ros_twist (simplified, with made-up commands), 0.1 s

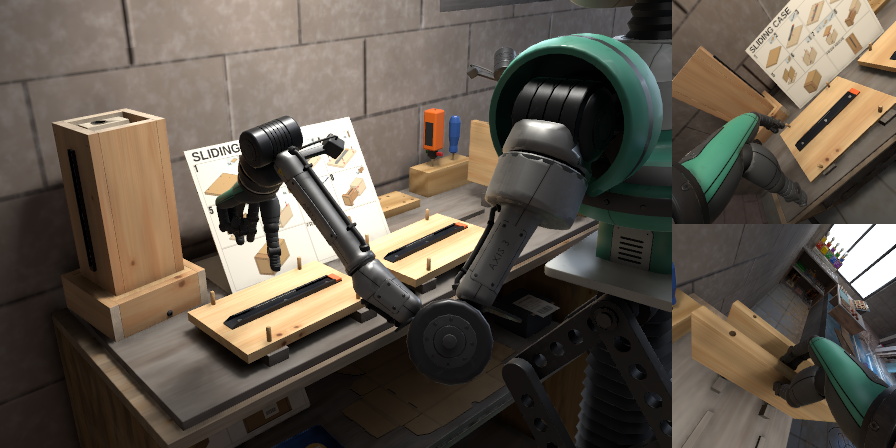R 458 -456 1023, 0 -1 -100, -6 -100 1, 12, tips 15 35 124, 24 62 125, 6 62 125, -10 41 57, -22 41 52. L 397 400 1041, 0 0 -100, -97 26 0, 96, tips 15 12 123, 24 -105 124, 7 -106 126, -10 -40 66, -21 -39 59. Base. Camera -333 945 1454, 66 -64 -38, -70 -71 -3

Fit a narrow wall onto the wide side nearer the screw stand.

right_twist: {linear: {x: 0.030, y: 0.146, z: 0.089}, angular: {x: 0.00, y: 0.00, z: 0.62}}
right_gripper: {position: 0.000}
right_thumb: {thumb_x: 0.000, thumb_y: 0.000, thumb_z: 0.000}
right_index: {index_x: 0.000, index_y: 0.000, index_z: 0.000}
right_middle: {middle_x: 0.000, middle_y: 0.000, middle_z: 0.000}
right_ring: {ring_x: 0.000, ring_y: 0.000, ring_z: 0.000}
right_little: {little_x: 0.000, little_y: 0.000, little_z: 0.000}
left_twist: {linear: {x: 0.000, y: 0.000, z: 0.000}, angular: {x: 0.00, y: 0.00, z: 0.00}}
left_gripper: {position: 0.096}
left_thumb: {thumb_x: 0.000, thumb_y: 0.000, thumb_z: 0.000}
left_index: {index_x: 0.000, index_y: 0.000, index_z: 0.000}
left_middle: {middle_x: 0.000, middle_y: 0.000, middle_z: 0.000}
left_ring: {ring_x: 0.000, ring_y: 0.000, ring_z: 0.000}
left_little: {little_x: 0.000, little_y: 0.000, little_z: 0.000}
cmd_vel: {linear: {x: 0.000, y: 0.000}, angular: {z: 0.00}}
